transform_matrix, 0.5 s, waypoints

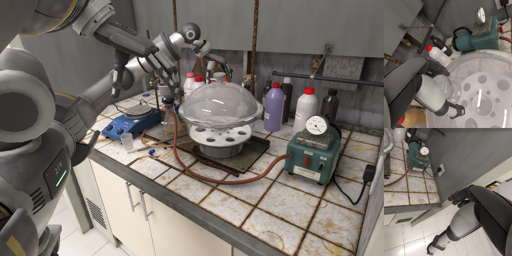R 366 5 455, 0 0 -100, 100 0 0, 81, tips 13 -10 103, 18 89 104, 3 90 105, -11 90 102, -24 88 86. L 592 496 322, 0 0 -100, -100 0 0, 63, tips 13 -3 104, 18 -78 105, 3 -80 105, -11 -81 102, -23 -77 91. Camera 417 -397 574, 6 89 -45, 99 -10 -6
right matrix: -0.001 1.000 -0.002 0.366 1.000 0.001 0.000 0.005 0.000 -0.002 -1.000 0.455; gripper: 0.081; thumb: 0.013 -0.010 0.103; index: 0.018 0.089 0.104; middle: 0.003 0.090 0.105; ring: -0.011 0.090 0.102; little: -0.024 0.088 0.086
left matrix: 0.001 -1.000 -0.001 0.592 -1.000 -0.001 0.001 0.496 -0.001 0.001 -1.000 0.322; gripper: 0.063; thumb: 0.013 -0.003 0.104; index: 0.018 -0.078 0.105; middle: 0.003 -0.080 0.105; ring: -0.011 -0.081 0.102; little: -0.023 -0.077 0.091

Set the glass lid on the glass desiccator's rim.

right matrix: -0.001 1.000 -0.001 0.365 1.000 0.001 0.001 0.004 0.001 -0.001 -1.000 0.456
left matrix: 0.002 -1.000 0.000 0.592 -1.000 -0.002 0.001 0.496 -0.001 0.000 -1.000 0.333; gripper: 0.066; thumb: 0.012 0.000 0.104; middle: 0.003 -0.079 0.105; ring: -0.011 -0.079 0.102; little: -0.023 -0.080 0.090
